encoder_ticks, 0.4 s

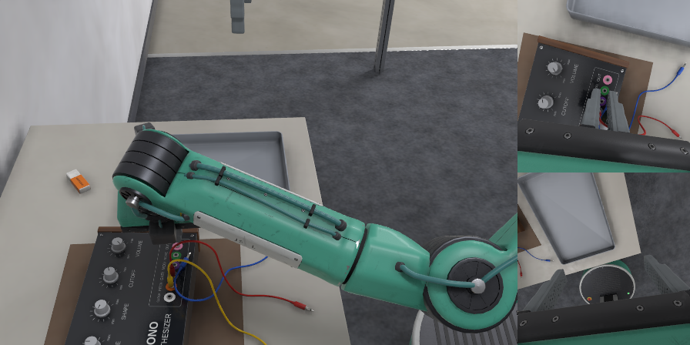R joints 105 17 -93 65 -78 97 -132, 711 -91 303, 0 0 -100, 0 -100 0, 110. L joints 65 26 -40 55 69 -94 -63, 784 263 110, 7 -38 -92, -98 -18 0, 11. Torso joints 607. Camera 602 846 732, 7 -76 -64, -100 -9 0
3240,2246,991,2787,1161,3155,547,110,2789,2339,1593,2672,2834,974,1335,11,607

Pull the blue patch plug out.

3240,2246,992,2787,1161,3155,547,110,2801,2330,1572,2633,2855,929,1161,11,607
